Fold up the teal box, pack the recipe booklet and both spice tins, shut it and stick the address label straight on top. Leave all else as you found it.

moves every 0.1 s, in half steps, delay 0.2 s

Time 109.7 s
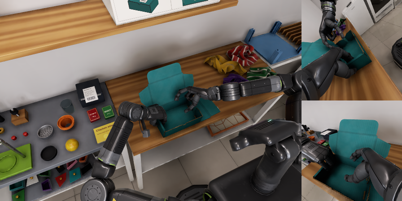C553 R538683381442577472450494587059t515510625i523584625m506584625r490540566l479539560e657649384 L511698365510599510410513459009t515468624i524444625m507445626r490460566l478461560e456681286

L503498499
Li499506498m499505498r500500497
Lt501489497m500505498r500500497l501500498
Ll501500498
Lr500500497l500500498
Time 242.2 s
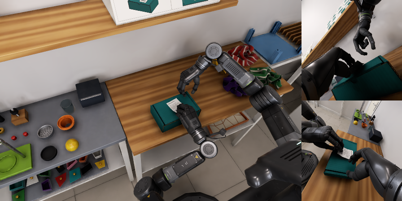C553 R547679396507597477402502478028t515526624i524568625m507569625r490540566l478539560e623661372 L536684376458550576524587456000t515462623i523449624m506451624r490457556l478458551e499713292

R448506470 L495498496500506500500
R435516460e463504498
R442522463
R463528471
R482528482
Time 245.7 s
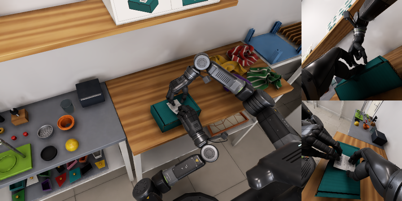C553 R534687388505597477402500478027t515526624i524568625m506568625r490540566l478539560e617665371 L537683372460550577523587456011t515467623i523442624m506442625r490458558l478459552e498714291

Rm500514505 Ll500500502
L498500499r500500504l500500502
hold
hold
Lr500500501l500500502
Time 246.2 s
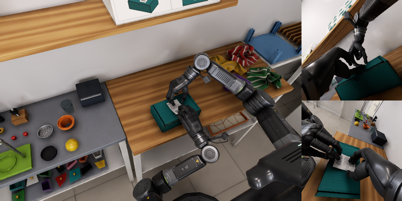C553 R534687388505597477402500478027t515526624i524568625m506568625r490540566l478539560e617665371 L537683371460550577523587456014t515467624i523439625m506439625r491460565l478460557e498714291

Rm499514505 L497500501
Ll501501502
Rm499515505
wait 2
L503498488
L506498478498502499500
L498496472491506496500
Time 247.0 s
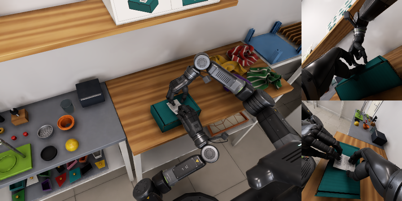C553 R534687388505597477402500478027t515526624i524568625m506568625r490540566l478539560e617665371 L537683372460550577523587456014t515467624i523439625m506439625r491460566l479461560e498714290

L479494474480510490500e479496492
L454490476471512486500e461490488
L437490479469514485500e449486482
Rm500515504 L427496490480510490500e442488472
L431504500
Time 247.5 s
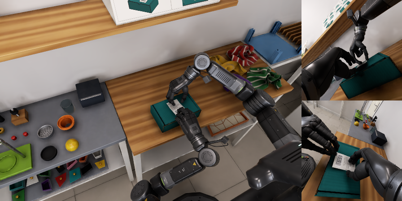C553 R534687388505597477402500478028t515526624i524568625m506568625r490540566l478539560e617665371 L533683365469563571525578442014t515467624i523439625m506439625r491460566l479461560e492713287

L445516509498500499500
Rm500516505 L463524509
L481520507
hold
Lt499504501
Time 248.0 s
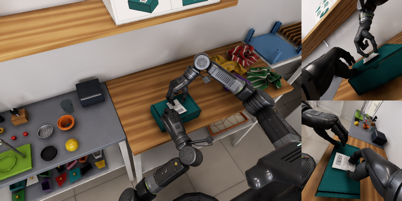C553 R534687388505597477402500478027t515526624i524568625m506568625r490540566l478539560e617665371 L520685366473568568525573437011t516465623i523439625m506439625r491460566l479461560e483713280

Lt499506502
hold
R499512497 Lt498507502
R499506497 Lt498508502
R499498497 Lt498509502
R499490497499502497500 Lt498510502
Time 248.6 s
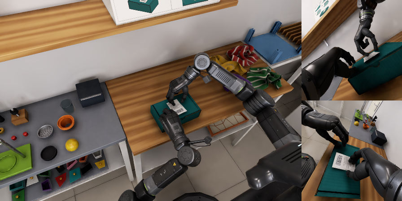C553 R534687388506597477402500478028t515526624i524568625m506569626r490540566l478539560e617665371 L520686366473568568526573437010t516464623i523439625m506439625r491460566l479461560e483713280

R499490497500508504500t500504500i500495500m500495500
R502492501501516516500m500487497 Lt498511502
R505496504503522526500i500494500m500484496 Lt498512502
R509498504503526530500t500503501i500494500m500489498 Lt497513502
R507498503504526533500t500503500i500494500m500493499
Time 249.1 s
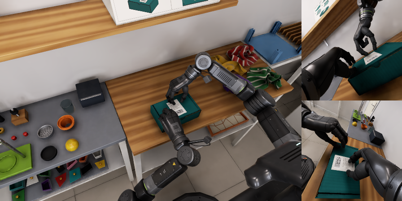C553 R534685388498597477401495485022t515529624i524564626m506568627r490540566l478539560e622668371 L520686366473568568526573437010t516464624i523439625m506439625r491460566l479461560e483713280

R505498503504526533500t500503500i500494500m500494500 Lt497513502
R504498502504526533500t500505500i500494500m500494500e563538484 Lt497514503
R504500502502526532500i500494500m500495500
R505500503502526532500t500505500i500494500m500494500 Lt497515503
R505502503503524530500t500505500m500495500
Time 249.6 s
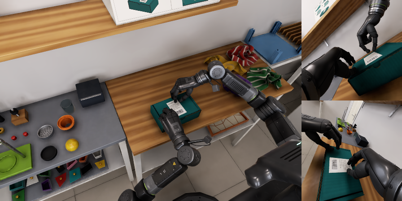C553 R534685390468593484405468506007t515534624i524555626m506556626r490540566l478539560e638678368 L520685366473568568526573437012t515465624i523439625m506439625r491460566l479461560e483713280

R504508502504520524500t500505500
R501520498502510514500t500505500 Lt498516502
R486522493t500502499i499499499m500499499
R465514485t501508497i499496498m500496497r500500499l501500499 Lt498517502
R447510477t501516493i497491496m499491495r500500497l501501498 Lt498517502
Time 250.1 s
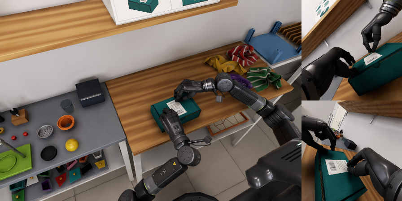C553 R534687391448585492415450519000t515541624i524551626m506551626r490540566l478539560e646686364 L520685366473568568526574437012t515465624i523439625m506439625r491460566l479461560e483713280

R441508471t503527487i495485493m498485492l501500497 Lt498518502
R458506462t504527486i495484493m498485492r500500497l501500497
R488504452t503520490i494486494m499487493r500500497l500500498
R519504460t501513494i494492497m499491496l500500498 Lt497518502
R540506486t501508497i496493497m499493497r500500497l500500498 Lt497519502
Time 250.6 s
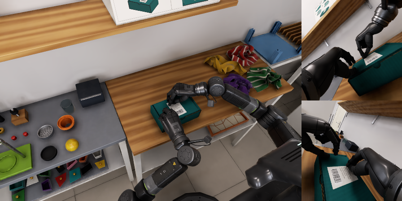C553 R524687385448585492416450519000t516547622i525547625m506549624r491540562l479539556e640687365 L520685366473568568526574437012t516466624i523439625m506439625r491460566l479461560e483713280

R552506512t500502499i497496498m500495498r499501498l500501498e548492492
R556506522t500501500i498495498m499496498r499501500l500501500
R551508509r500501502l500500501 Lt497519503
R540508481l500500502
R516508463r500500502 Lt496520503
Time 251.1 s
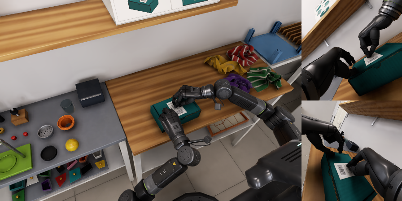C553 R534687384447585493416449519000t514545623i524547624m506550626r490541560l479540554e650686362 L520685366473568569526574437013t516467624i523439625m506439625r491460566l479461560e483713280

R481508460
R455508465
R440508467
R456510463l501500501
R485510453499500497500 Lt498521502
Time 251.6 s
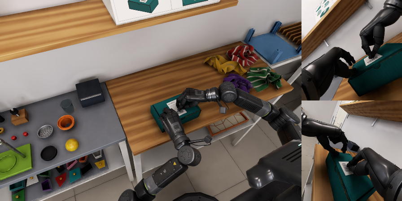C553 R533687378447585493416449519000t514545623i524547625m506550625r490541562l478540556e648687363 L520685366473568569526574437013t514467624i523439625m506439625r491460566l479461560e483713280

R519510460
R540510486
R552512512
R557512525 Lt496521501
R547510523
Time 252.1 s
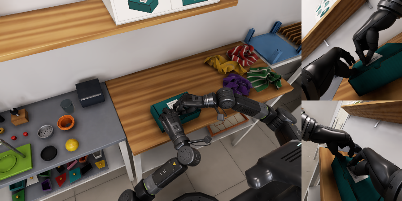C553 R534687372447585493416449519000t514546623i524548625m506552626r490541562l479540557e653687361 L520685366473568569526574438013t516467624i523439625m506439625r491460566l479461560e483713280

R527510513
hold
hold
hold
R504490502t501500500i499497499 L498492499t496529501i500493500m500492500
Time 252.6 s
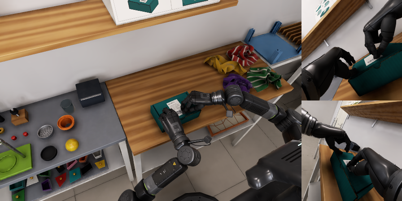C553 R541687375447584493416449519000t514546623i524548625m507552626r490541562l479540557e658686359 L520685366473568569526574437014t515468623i523439625m506439625r491460566l479461560e483713280

R509470504t501498501i500502501m500497498r500500502l500499501 L495474497497502501500t497536500i500487500m500487501
R528444511t501491501i500509500m500506499l500499502 L482454491t497542497i500483500m500482500
R548432516t500484501i501515500m500515501r500500502l500499502 L465446481t499538495i500483500m500483500e469470505
R571436523t500480501i501517500m501518500r500500502l500500502 L444450469t501528495e452470484
R584450529t500479501i500516500m500517500 L428462461t501504499e440474458
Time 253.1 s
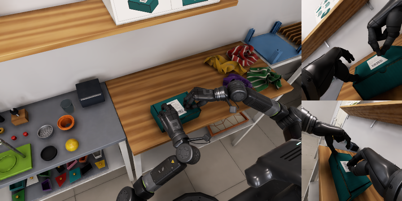C553 R547679377448585492415450519002t515538624i524555625m506556625r490541564l479539558e661681360 L517678365474568568525573436068t513504623i523421626m506421625r491460566l479461560e481709283

R593470533t500481500i499519500m500518499r500499501 L420476459t502483503e437482437
R589482532t500484500i499518500m499516500 L423486461t502479504e441484429
R559492520 L449494473t500483502
R526496506
Rt500498500
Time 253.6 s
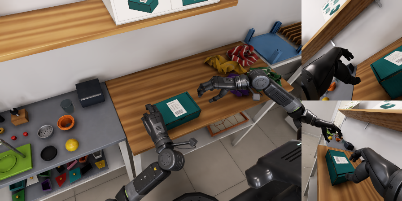C553 R567671385448585493415450519056t515511624i524582625m506583625r490540566l479539560e674675354 L500672357474568568525573436065t516495624i523416625m506416625r491460566l479461560e467704270

hold
L501498498t500499500
hold
hold
hold
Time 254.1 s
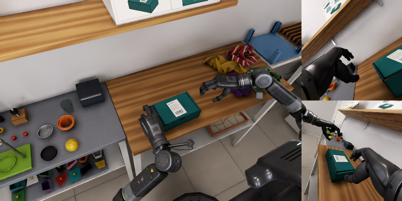C553 R567671385448585492415450519060t515509624i524584625m506584625r490540566l479539560e675675353 L499672357473568568525573436060t515491624i523416625m506416625r491460566l479461560e467704270

hold
hold
hold
hold
hold
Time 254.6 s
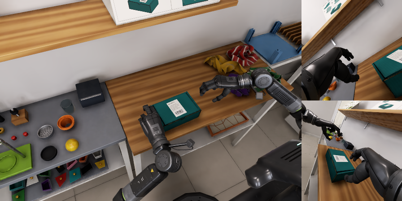C553 R567671385448585492415450519060t515509624i524584625m506584625r490540566l479539560e675675353 L499672357473568568525573436060t515491624i523416625m506416625r491460566l479461560e467704270

hold
hold
hold
hold
hold
hold
hold
hold
hold
hold
hold
hold
hold
hold
hold
hold
hold
L499498497
done
